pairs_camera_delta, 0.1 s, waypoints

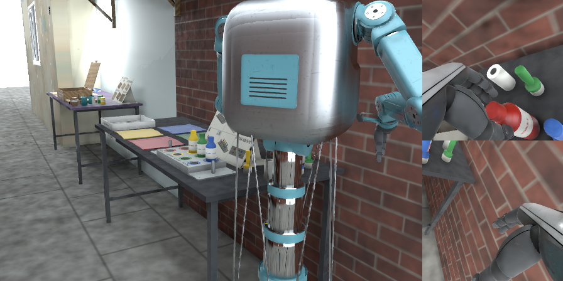R 596 51 1377, 0 98 22, 40 -20 89, 96, tips 15 -12 123, 21 106 124, 4 106 125. L 374 2 1784, 0 98 22, -39 20 -90, 52, tips 15 -13 125, 21 -81 125, 4 -80 126. Base. Camera 532, 0 -98 -22

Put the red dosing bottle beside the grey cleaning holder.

R: position x=+0 y=+0 z=+0 | L: position x=+0 y=+2 z=+1 rotation rx=+0.0 ry=-0.2 rz=-0.2 grip=-4 thumb thumb_x=+0 thumb_y=-4 thumb_z=+0 index index_x=+0 index_y=+3 index_z=+0 middle middle_x=+0 middle_y=+4 middle_z=+0 | base forward=+0 left=+0 turn_left=+0.0
